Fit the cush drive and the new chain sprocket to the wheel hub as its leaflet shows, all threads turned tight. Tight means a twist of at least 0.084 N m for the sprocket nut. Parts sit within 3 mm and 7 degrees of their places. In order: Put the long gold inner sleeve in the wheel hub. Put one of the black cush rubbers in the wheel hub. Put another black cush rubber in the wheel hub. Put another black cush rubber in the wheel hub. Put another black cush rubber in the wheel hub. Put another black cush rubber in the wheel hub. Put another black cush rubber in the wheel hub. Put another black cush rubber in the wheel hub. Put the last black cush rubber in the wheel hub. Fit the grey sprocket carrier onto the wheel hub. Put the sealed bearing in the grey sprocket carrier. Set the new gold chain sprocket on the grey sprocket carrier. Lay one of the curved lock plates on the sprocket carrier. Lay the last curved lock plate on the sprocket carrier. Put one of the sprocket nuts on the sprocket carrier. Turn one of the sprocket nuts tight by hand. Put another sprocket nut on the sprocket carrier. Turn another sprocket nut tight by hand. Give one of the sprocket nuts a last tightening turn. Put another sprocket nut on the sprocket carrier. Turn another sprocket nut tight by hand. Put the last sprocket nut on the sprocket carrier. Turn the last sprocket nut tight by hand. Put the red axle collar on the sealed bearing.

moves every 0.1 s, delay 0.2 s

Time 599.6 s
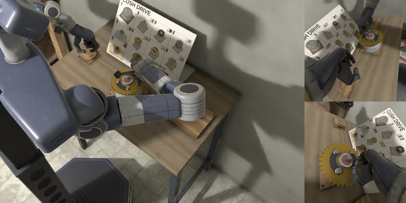C557 R477790467500600500479500598002t518534607i519559609m506543574r490540566l479539560e522706381 L423776495503597475401500489007t517468606i518437607m507457574r490460566l478461559e322704497

R499500497500510500500t502519489i503483489
R500500498500515500500i504483489m500500497r500500497l501501497
R500500498500517500500t503519489i504481488m500500497r500500497l501501497
R500500498500517500500m500500497
R500500498500517500500m500500497r500500497l500500498e497515504
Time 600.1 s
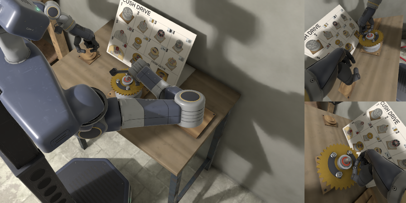C557 R477790467499600500498500600001t516535606i519559608m506543570r490540562l479539556e522713380 L423776496503597475401500489007t517468606i518437607m507457574r490460566l478461559e322704497

R500500498500517500500m500500497r500501497l500500498
R500500498500517500500
R500500497500517500500m500500497r500501498l500501498
R500500497500517500500
R500500497499517500500e495509513
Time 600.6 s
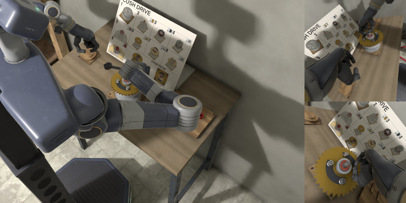C557 R477790467499600500530500595001t515535606i519559608m507543566r490541558l479540553e520722381 L423776496503597475401500489007t517468606i518437607m507457574r490460566l478461559e322704497

R501500497499517500500t507519488m500501499r500501499l500501499
R501500497500516499500
R501500497500510499500
Rm500501499r500501499 L501499498500500500500
hold
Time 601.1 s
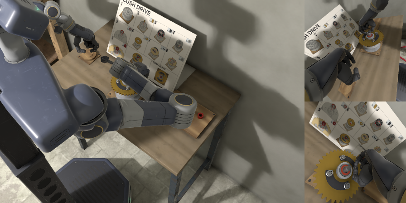C557 R477790467500600501556500583001t513535606i519559609m507544563r490542557l478541551e517729387 L423776496503597475401500489007t517468606i518437607m507457574r490460566l478461559e322704497

hold
hold
R500499498500500500500
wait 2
Rt509519488
hold
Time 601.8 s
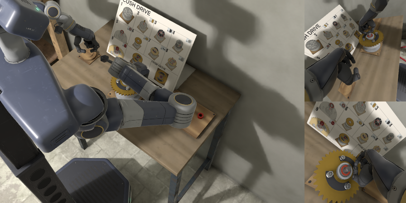C557 R477790467500600501557500582002t514535606i519559609m506545563r490543556l478542551e516729388 L423776496503597475401500489007t517468606i518437607m507457574r490460566l478461559e322704498

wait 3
Rt506518489
Rt503509495i501490494
Rt500499500i500500501
Rt500498500i500502500
R500500498t500497500i500503500
Rt500495501i500504500
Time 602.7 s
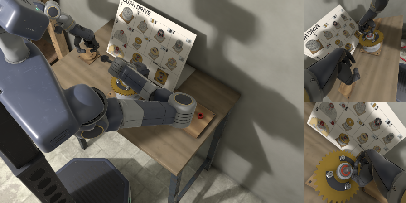C557 R477790467500600500557500582002t516535607i519559609m506545563r490543556l478542551e516729388 L423776496503597474401500489007t517468606i518437607m507457574r490460566l478461559e322704497

Rt500492500i499509499m500499503r500499502l500499501
Rt500492501m500498507r500499504l500499503
Rt501495501i499506499m500498507l501497504
Rt501498500i499502500m500499507r500499507l501499505
Rt501499499m500500505r500499505
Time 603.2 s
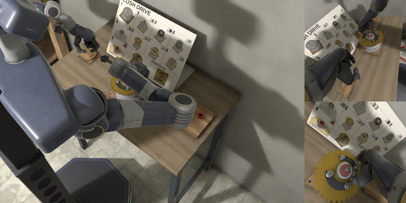C557 R477790467500600500557500582014t516526607i518568608m507544566r490542558l478541552e516729388 L423776495503597475401500489007t517468606i518437607m507457574r490460566l478461559e322704498

R502493497500499500500t501499499i499500500r500499505l500500503 L505497496501501500500
R507483495500497500500m500501502 L513493492502501500500
R518486490500492500500l500500502 L527495488505502501500
R529498484500486500500e512483459 L540502482507503501500e552477536
R536506481500483500500e510481452 L548507478508504501500e565480537
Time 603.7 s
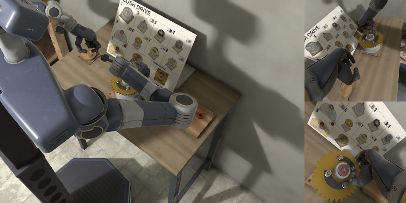C557 R478787466500600500556500583017t517524606i517570608m506543574r490540565l479539558e518727386 L426775494503597476400500490007t517468606i518437607m507457574r490460566l478461559e324703500

R537509481500482501500e507479454 L550508476509504500500e566496532
R536509482500481501500 L550508477509504500500e564513525
R535508482500481500500 L548508478508504500500e562524518
R532508483500483500500 L540508482507503499500e553523510
R528507485500485500500 L530507487506502499500
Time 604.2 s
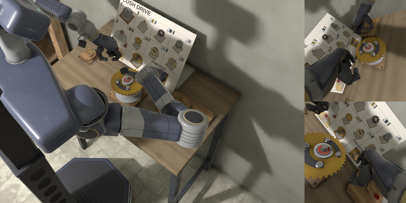C557 R496789457499600499527501596017t517524606i517570608m506544574r490540566l478539559e522716363 L451778484499600490400499498007t517468606i518437607m507457574r490460566l478461559e357698517

R526506487501486500500 L521507490505501499500
R525505488501488500500e498492492 L512506494
R524504489500488499500e498517481 L503504497
R522504489500487500500e495539475 L499503499500501500500
R526506486500485500500e492547477
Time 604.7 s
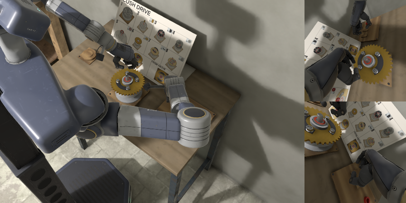C557 R513794449500600500500500600017t517524606i517570608m506544574r490540566l478539559e522702357 L466783477500600500400500502007t517468606i518437607m507457574r490460566l478461559e377707519

R530510483500483500500 L499502499500500500500
R534509482500482500500
R535508483500481500500
R534509483500481500500e500516515
R534509483500481499500e502509520
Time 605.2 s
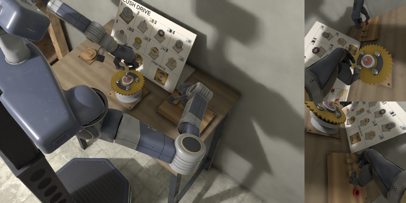C557 R529797441500600500472500596017t517524606i517570608m506544574r490540566l478539559e518723347 L466784477500600500400500502007t517468606i518437607m507457574r490460566l478461559e377708519

R530509485500483499500e503507524
R523509488500487500500e503506525
R513508493500492500500
R504507497
R499504499
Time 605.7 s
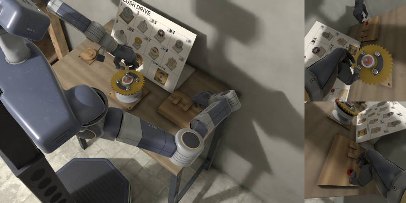C557 R546803433499600500443499582017t517524606i517570608m506544574r490540566l478539559e518729356 L466784477500600500400500502007t517468606i518437607m507457574r490460566l478461559e377708519

hold
hold
hold
hold
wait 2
R499498501 L498500501
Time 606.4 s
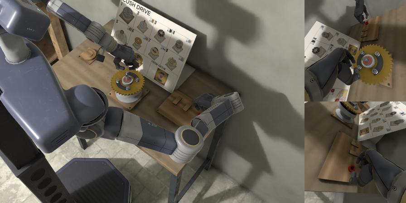C557 R547805432499600500441500581017t517524606i517570608m506544574r490540566l478539559e518730358 L466784477500600500400500502007t517468606i518437607m507457574r490460566l478461559e377708519

hold
hold
hold
L499500499500497500500
L498502499500494500500
L498506498500493500500
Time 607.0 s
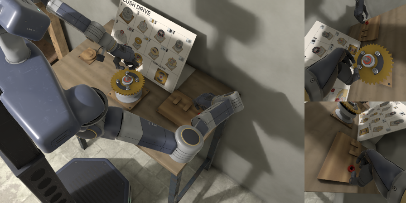C557 R547805433499600500441500581017t517524606i517570608m506544574r490540566l478539559e518730359 L466784478500600500400500502007t517468606i518437607m507457574r490460566l478461559e377708519

L499510499500494500500
L499513499
L499514500501499500500
L499509500e503506499
Le502500500
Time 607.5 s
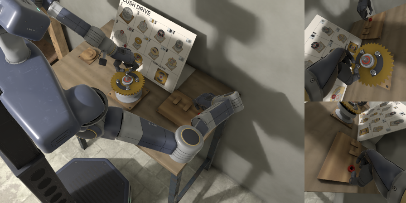C557 R547805433499600500441500581017t517524606i517570608m506544574r490540566l478539559e518730359 L466788477500600499400500492007t517468606i518437607m507457574r490460566l478461559e377715519

hold
hold
R499506499500500499500 Lt500496500i500505500
R498513499
R498515500
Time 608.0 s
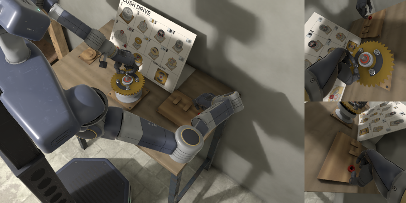C557 R547805433499600500441500581017t517524606i517570608m506544574r490540566l478539559e518730359 L466790477500600500400500492007t517468606i518437607m507457574r490460566l478461559e378716519

R499512500 Lt501498500i500499500
R499506500 Lt501496497i501507497m500500499r500500499
L498500499500501499500t502489492i503513492m500500497r500500497l501499498
L499500499500506499500t502483489i504519488
R498499499 L499500498500512500500m500500497r500500497l501499497
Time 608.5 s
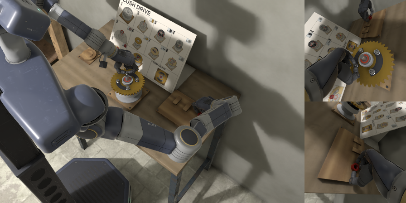C557 R547811433500600500441500581017t517524606i517570608m506544574r490540566l478539559e517734360 L466790477500600500400500492001t518465606i518441608m507457574r490460565l478461559e378716519

R498499499500501500500 L499499498500515500500i503519488m500500497r500500497
L499499499500516500500t502482489m500500497l500500498
L498500499500516500500m500500497r500500497l500500498e513469499
R499499499 L498500499500515500500m500500497l500500498
L498500499500515500500
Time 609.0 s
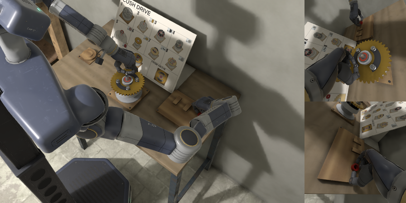C557 R547811433500600500442500581017t517524606i517570608m506544574r490540566l478539559e517734360 L466790477500600500401500516001t518465606i518441608m507457569r490460561l479460555e379708519

L498500499500515500500t501482489m500500497r500499497l500499498
L499500499500515500500
L498500499500516500500
L498500498500517500500m500499498r500499499l500499499
L498500498500515500500
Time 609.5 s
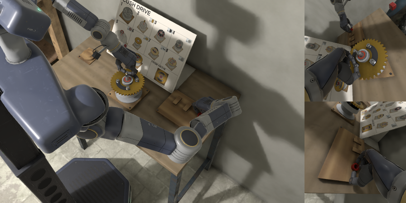C557 R547811432500600500442500581017t517524606i517570608m506544574r490540566l478539559e517734360 L467790478500600500409500542001t520465606i518441608m507457565r490459557l478459552e384697518

L498500498500510500500
Li505520486m500499499r499499499
hold
hold
L499499499500500500500
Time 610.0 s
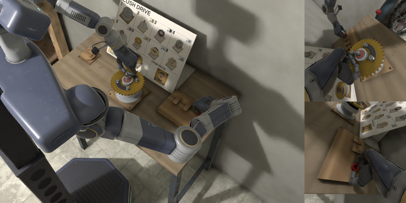C557 R547811433500600500442500581017t517524606i517570608m506544574r490540566l478539559e517734360 L467790478501600500418501557002t521465606i518441609m507455563r490458556l478458551e380707519

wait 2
Lt498482489r500499500
Lt498489493i503513492
Lt500498499i501503499r500500499
Lt500501500i499499500r500501500
Lt500503500i498497500
Lt500503500i499497500
hold
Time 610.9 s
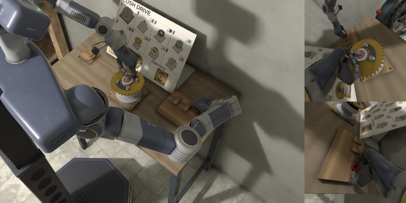C557 R547811433500600500442500581017t517524606i517570608m506544574r490540566l478539559e517734360 L467790478500600500418501557004t521466607i519440609m507455562r490458556l478458551e380708519

L499500500t499501500i500499499m500501503r500501502l500501501
Lt498500500m500501506r500503503l500502504
L499500500500497500500r500501506l500501503
L498500499501491500500t498500500m500500506l501501506
L497500498501485500500m500500506r500500503e514471497
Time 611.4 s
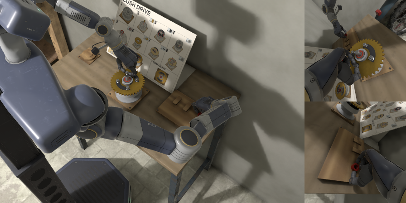C557 R547811433500600500442500581017t517524606i517570608m506544574r490540566l478539559e517734360 L467790477500600500418500557007t520468606i518437608m507456565r490460558l478459553e380708519

L498500499500483500500r500500502l501501504
L499500499500483500500r500500502e516475495
L498500498500483500500r500500502
L499499498499484500500r500500502
hold
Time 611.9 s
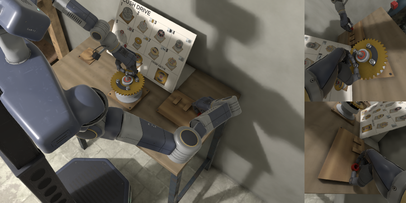C557 R547811432500600500442500581017t517524606i517570608m506544574r490540566l478539559e517734360 L467790477500600501406500535007t518468606i518437608m507456573r490460564l479461559e386695517

L499499500500497499500
Lm499500501
hold
Lt500495500i501505500
hold
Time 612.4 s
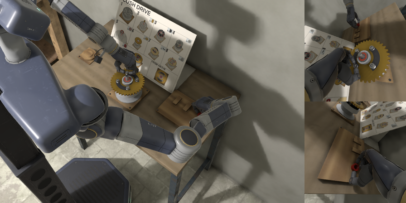C557 R547811433500600500442500581017t517524606i517570608m506544574r490540566l478539559e517734360 L466790477500600500402501521007t518469606i518437608m506456574r490460565l479461559e383699518

Li501505500
Lt500502499i500501499
Lt501494496i501508496m500500498r500499499l500500499
Lt501486492i502514491m501500497r500500497l500500497
Lt502482489i503517488l501500497
Lm500500497r500500497
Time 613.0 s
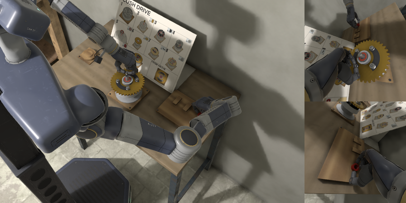C557 R547811433500600500442500581017t517524606i517570608m506544574r490540566l478539559e517734360 L467790477500600500402501521003t518466606i519441608m506456574r490460565l479461559e383699518

Lt502481489i500518488m500500497r500500497l501499497
Lm500500497
L499500500500502500500m500500497r500500497
L498501500500508501500t504481488m500500497r500499497l500500498
L498501500500513501500e519473493
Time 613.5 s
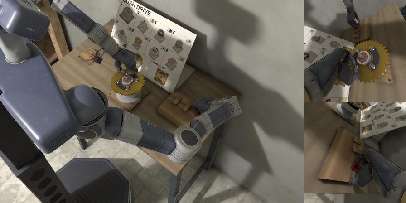C557 R547811432500600500442500581017t517524606i517570608m506544574r490540566l478539559e517734360 L467790477500600500402501521002t517465606i518442608m506456569r490460560l479460555e383699518

L499500501501514500500i504519488m500500497r500499498l500499498
L500500500501515499500
L499501499500516499500
L498501499499517500500m500499498r499499499l500499499
L498500499499514500500
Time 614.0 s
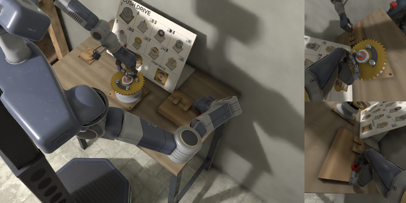C557 R547811432500600500442500581017t517524606i517570608m506544574r490540566l478539559e517734360 L467790477500600501409499541002t519466607i518442608m506456564r490459557l479459552e387694517

hold
L498501498500502500500t498481488i504519487r500498499
L498501498500501500500
hold
hold
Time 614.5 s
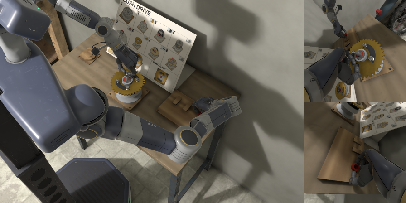C557 R547811433500600500442500581017t517524606i517570608m506544574r490540566l478539559e517734360 L467790477500600500418500557003t521466607i518441608m506455562r490458556l478458551e381705519

Rt501504500i501495500 Lt498485491i503515490
Rt501505500 Lt499495497i501506497
Ri501495500 Lt500501500i500499500
Rt499500500i500499500 Lt500502500i499498500
Rt499500499i500497498 Lt500504501i499496500
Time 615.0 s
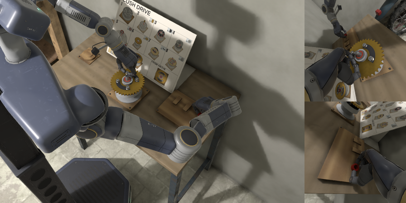C557 R547811433500600500442500581012t518527607i518566608m506544574r490540566l478539559e517734360 L467790477500600500418500557003t521466606i519441608m506455562r490457556l478458551e381706519

Rt500502498i501495497m500500497r500500497l501500498 Lt500503500
Rt501505498i501494497 Lt500501500
Rm500500497l501500497
R498497500t500505498i501493498m500500497r500500497e501500503 L499497500e501497500
R495487501m500500497l500500498e502495496 L495489503500499500500e496491500
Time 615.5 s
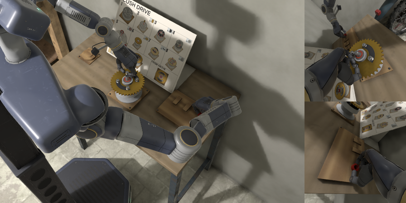C557 R547811433500600500442500581011t518528606i518564607m507544571r490540563l479539557e517734360 L467790477500600500418500557008t521469607i518438608m506455562r490457556l478458551e381706519

R489476504m500500497r500500497l500500498e503489490 L489481507499496501500t499500500i500499500m500501504r500501502l500501501
R474474510m500500497r500500497l500500498e502488487 L477482518497491502500t498500500m500501506r500502506l501502505
R459477516e501490488 L466487528496487502500m500500506r500501505
R451479519m500500497r499501497l500501498e501490490 L460490533495485502500t498500500i500501500m500500506r500503504l500501503
R450480520e502491496 L460491534494484502500m500500505r500502504l500500502
